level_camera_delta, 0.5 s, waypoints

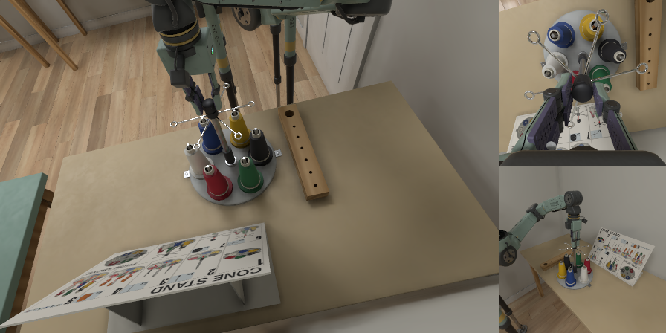R -140 371 376, 0 100 0, 100 0 -4, 28. Base. Camera 646, -11 87 49, 99 13 0

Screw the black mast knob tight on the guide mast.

R499500501499632501494 B500500500
